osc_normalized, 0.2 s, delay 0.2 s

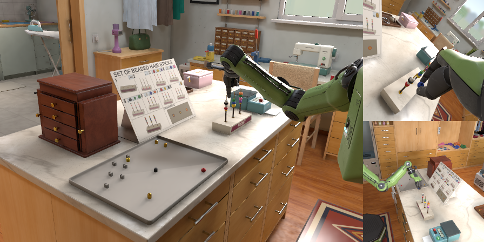R 472 -592 186, -3 -20 -98, 9 -98 19, 3, tips 15 34 125, 16 60 125, 7 44 65, -10 42 58. Base. Camera 279 697 551, 27 -89 -36, -95 -31 4

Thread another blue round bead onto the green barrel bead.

[-0.049, -0.179, 0.043, 0.064, -0.069, -0.205, 1.00, 0.000, 0.000, 0.000, 0.000, 0.000, 0.000, 0.000, 0.000, 0.000, 0.000, 0.000, 0.000, 0.000, 0.000, 0.000]
